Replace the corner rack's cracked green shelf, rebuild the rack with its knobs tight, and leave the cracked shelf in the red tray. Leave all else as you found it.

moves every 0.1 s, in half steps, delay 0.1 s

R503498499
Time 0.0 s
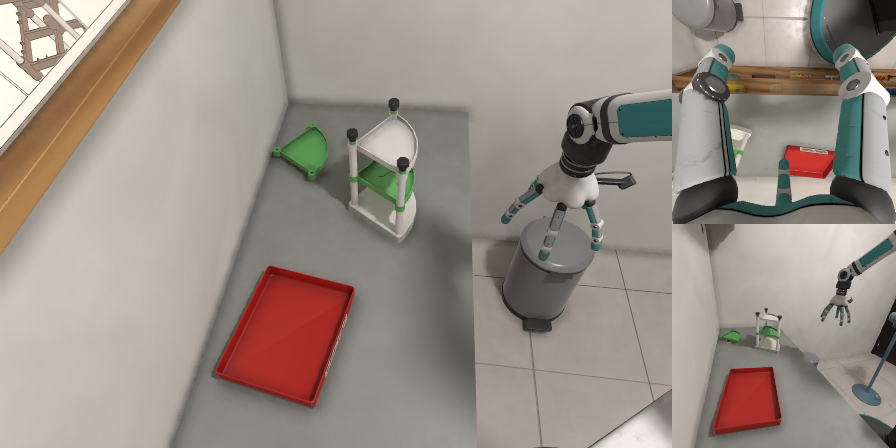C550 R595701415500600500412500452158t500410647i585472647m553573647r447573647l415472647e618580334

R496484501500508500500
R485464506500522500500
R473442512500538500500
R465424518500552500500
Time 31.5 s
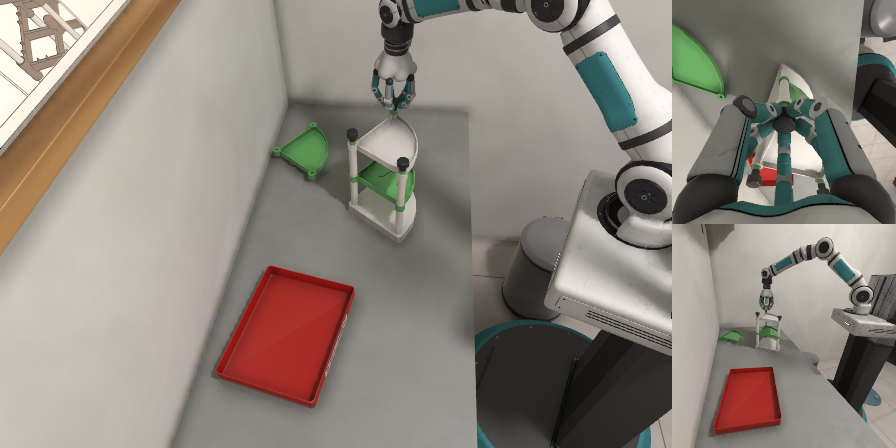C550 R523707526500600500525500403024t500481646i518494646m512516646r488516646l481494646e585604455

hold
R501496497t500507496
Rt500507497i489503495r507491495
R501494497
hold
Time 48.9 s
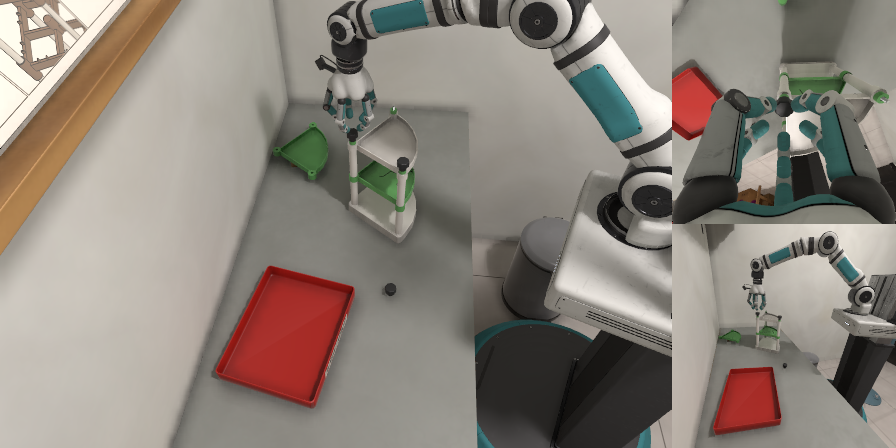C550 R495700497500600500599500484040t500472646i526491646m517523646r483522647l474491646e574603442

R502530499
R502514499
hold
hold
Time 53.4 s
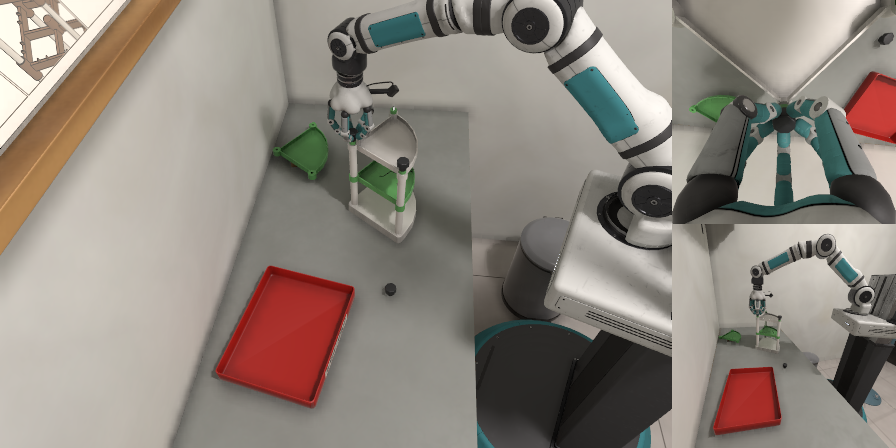C550 R495707497501600500418501442023t500481646i518494646m512516645r488516646l482494646e573605443

R502498499500396500500
R502498499500396500500
R502498499500396500500
R502498499500396500500
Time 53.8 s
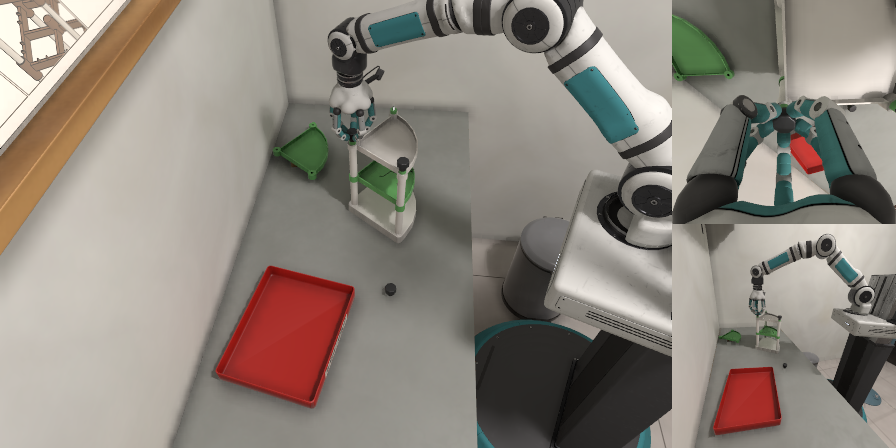C550 R495707497500600500492500400023t500481646i518494646m512516645r488516646l482494645e573605443

R502498499500414500500
R502498499500456500500
hold
Rt500509495i487503493m493489494r509489493l512506493
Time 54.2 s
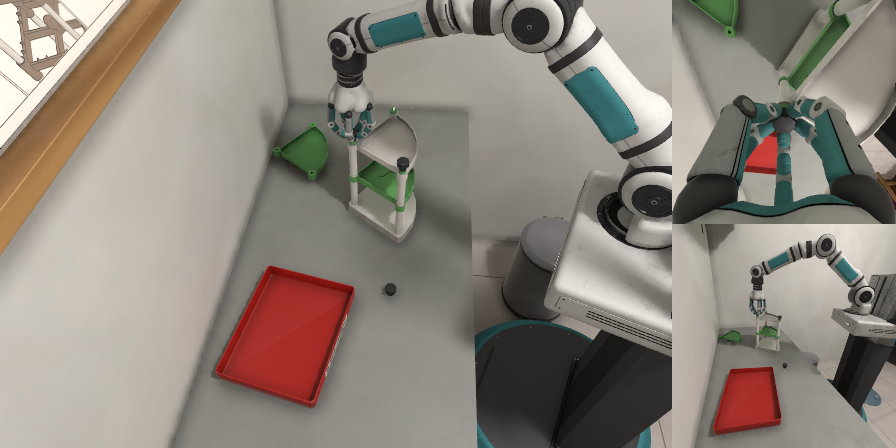C550 R495707497500600500548500412023t500481646i518494646m512516645r488516646l482494645e573605443

Rm493490494r509490493
Rt500505498i493502497m496494497r505494497l507503497
Rt500501500i499501500m499499500r500499500l501500500
Rt500499500i500501500m500500499r499500500l500499500
Ri500500499m500500499l500500499
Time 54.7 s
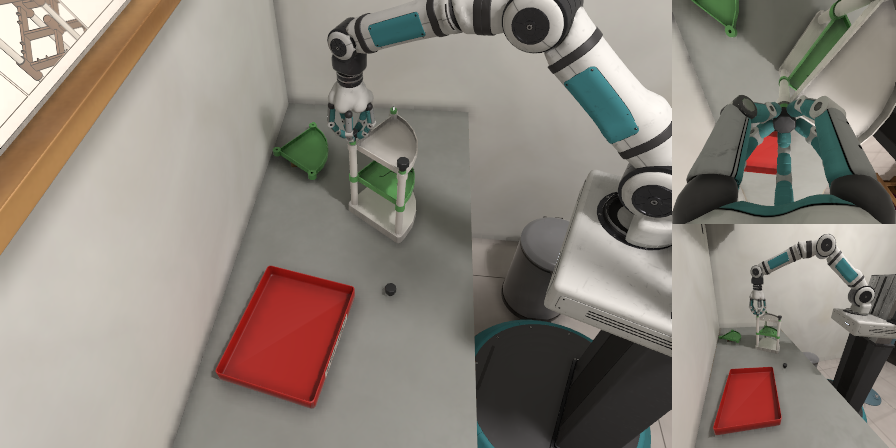C550 R495707497500600500548500412025t500480646i520493646m513517646r488517647l481494646e573605443

R503500501500520500500t500500499i500500499m500500499r500500499l499500499
R503498501500560500500t500499499i501500499m500501499r499501499
R504498500500592500500t500497500i503500500m501503500r498503500l497499500
R504498498501602502500t500496500i503500500m501503500r497503500
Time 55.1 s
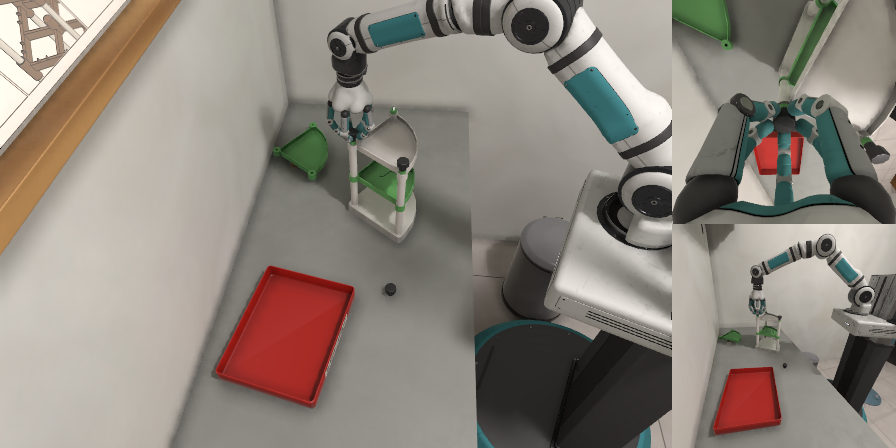C550 R495707497501600500521500402028t500479646i521493646m514518645r487518646l480494645e573605443

R502498499501604502500t500498500m501502500r499502500
R503498501500604500500t500499500r499501500l498499500
R503498501500604500500t500499501i501499501m500501501l498499501
R503498501500604500500i501499501m501501501
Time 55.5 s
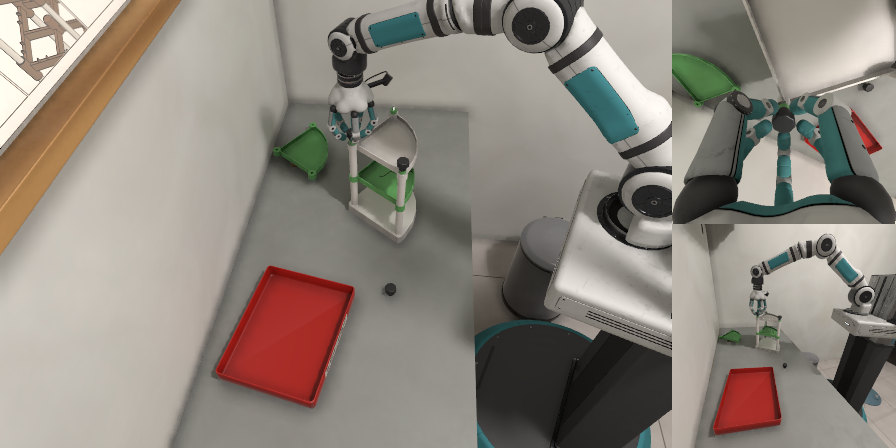C550 R495707497500600500454500411034t500476646i523493646m515520645r485520646l477493646e573605443

R502498499500604500500t500499501
R502498499500604500500t500499500i501500500
R503498501501604502500r500501501
R503498501501604502500
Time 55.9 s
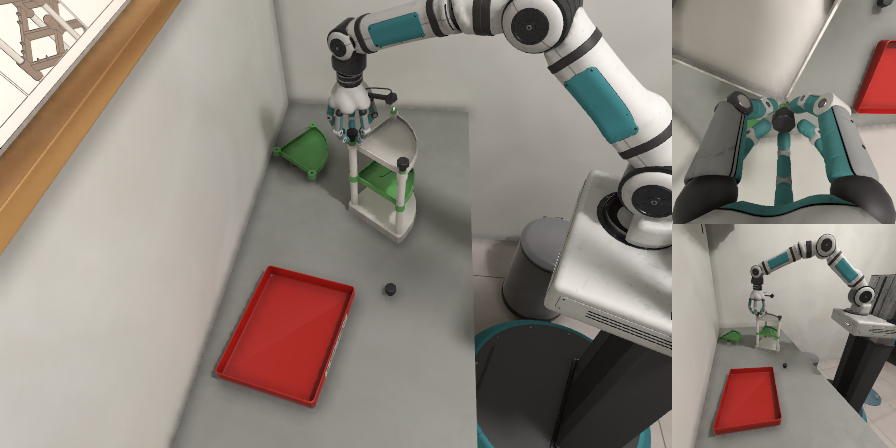C550 R495707497501600500405501469035t500474647i524492647m515521646r485520646l476492646e573605443

R503498501498602501500
R502498499498602501500
R503498501500604500500
R503498501500604500500
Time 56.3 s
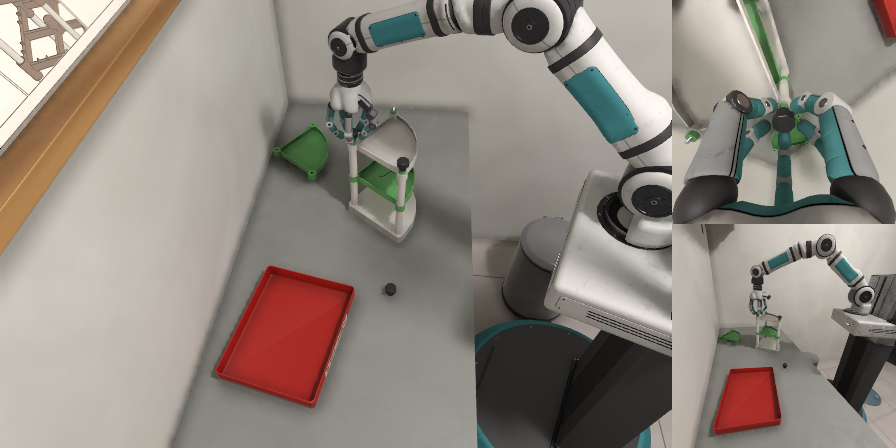C550 R495707497500600500415500553036t500474647i525492647m515521646r485521647l476492647e573605443

R502498499500604500500
R502498499500604500500
R503498501500604500500
R503498501501604502500
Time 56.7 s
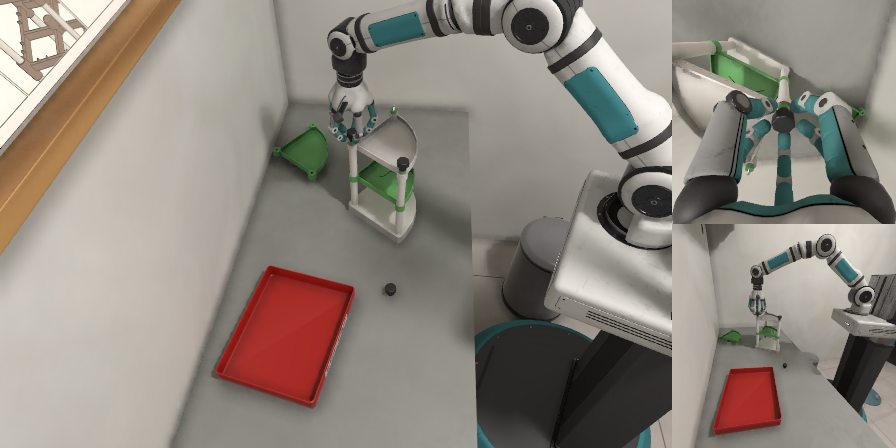C550 R495707497500600500468500595036t500474647i525492647m515521646r485521647l476492647e573605443

R503498501501604502500
R504498498500602500500
R502498499500602500500
R502498499500604500500
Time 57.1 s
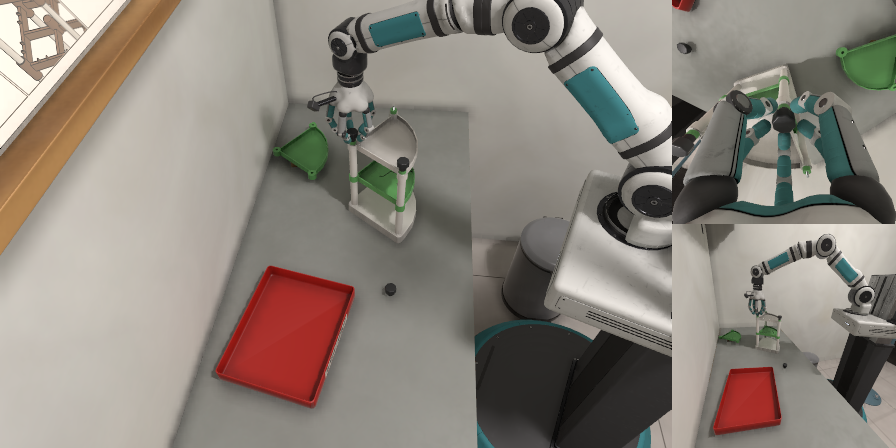C550 R495707497500600500552500586036t500474647i525492647m515521646r485521647l476492647e573605443

R503498501500604500500
R503498501500594500500
R503498501501556502500
hold
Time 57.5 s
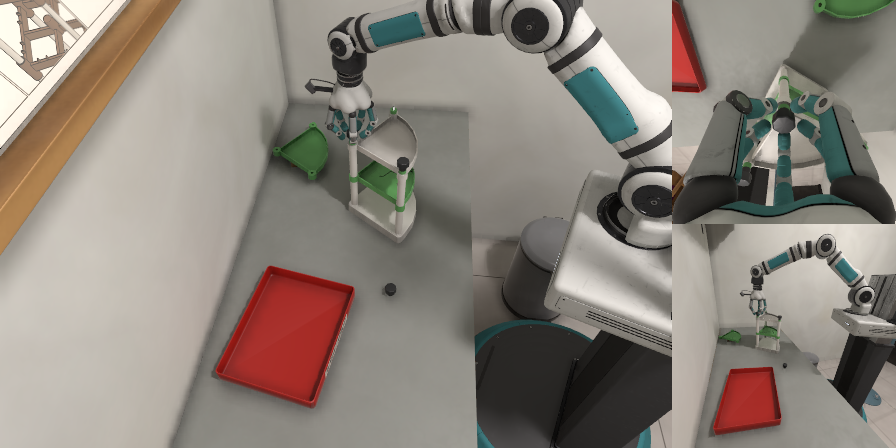C550 R495707497500600500595500531036t500474647i525492647m515521646r485521647l476492647e573605443

R504498498500502500500
R502498499
hold
R503498501t500502500i498501500m499499500r501497500l502500500
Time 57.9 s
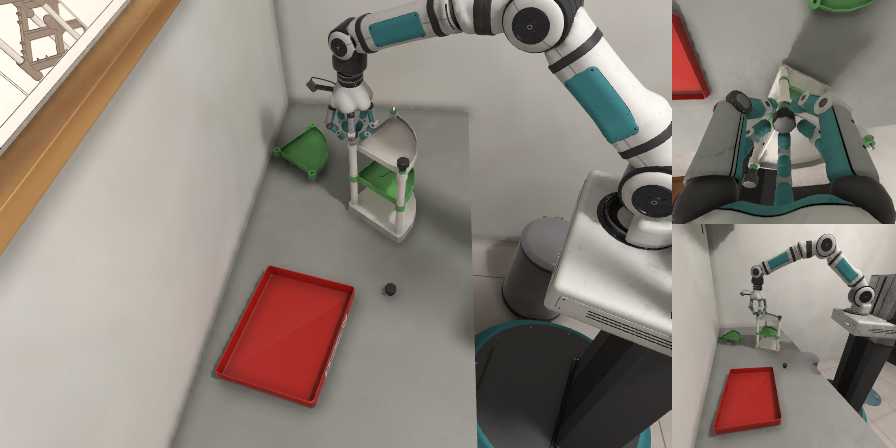C550 R495707497500600500596500528036t500474647i525492647m515521646r485521647l476492647e573605443

Rt500505500i495501500m497497500r503495500l505501500
hold
Rt500505500i495502500m497496500r504495499l505502500
R503498501500488500500t500505500i495502500m498496500l504502500
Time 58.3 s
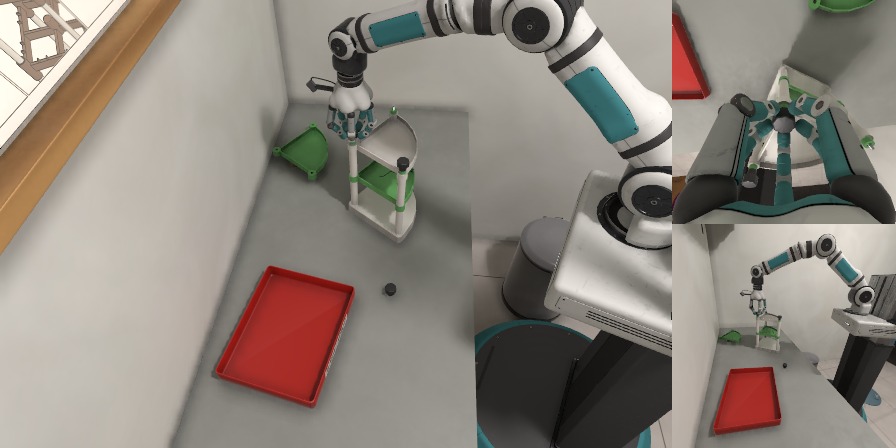C550 R495707497500600500596500529028t500478647i521493647m513518646r487518647l479493647e573605443

R503498501500452500500t500500499i499501500m498496500r501499499l500501500
R503498501500416500500t500504497i493502496m497495497r505493496l507503496
R503498501500400500500t500509495i487503492m493490493r509488492l513505492
R502498499500396500500t500512494i483505490m491487491r512485490l517506490
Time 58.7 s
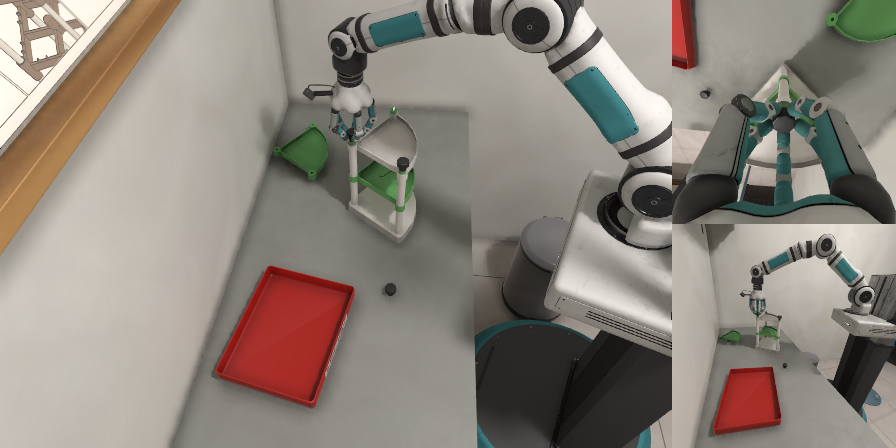C550 R495707497500600500575500566025t500479646i519494647m512517647r487516647l480493647e573605443

R502496499500396500500
R503496501500396500500
R503496501498396501500i484504491
R503496501498396501500r511487491l516507491
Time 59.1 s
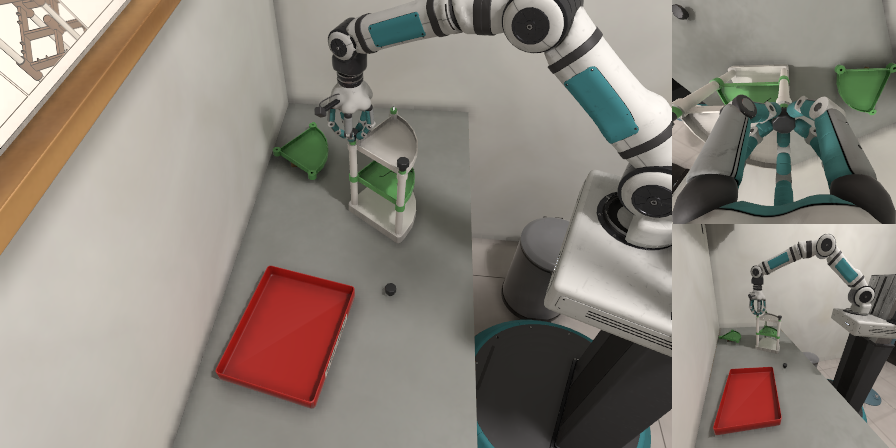C550 R495707497500600500507500600024t500480646i519494646m511516646r488516646l481493646e573605443

R503496501500396500500
R502496499500396500500
R502496499500396500500
R503496501500396500500
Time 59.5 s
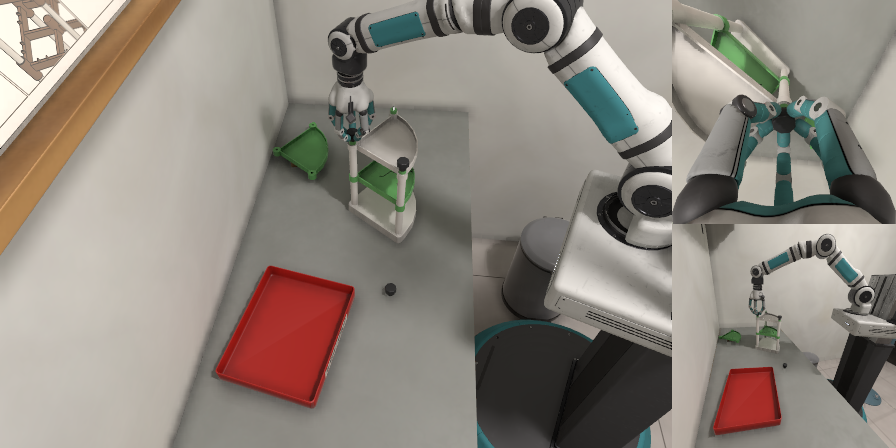C550 R495707497500600500435500576024t500480646i519494646m511516646r488516646l481493646e573605443

R503496501500396500500
R503496501500396500500
R503496501500396500500
R502496499500396500500
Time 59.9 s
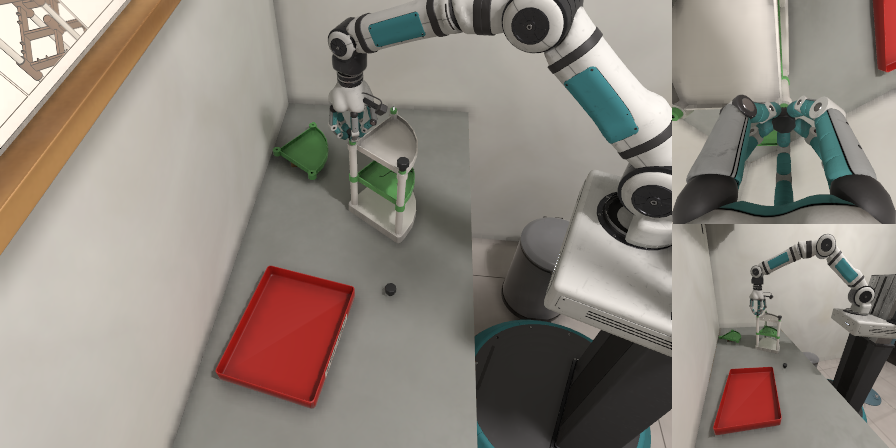C550 R495707497500600500400500508024t500480646i519494646m511516646r488516646l481493646e573605443

R502496499500396500500
R503496501500396500500
R503496501500396500500
R503496501500396500500i484503491l515507491
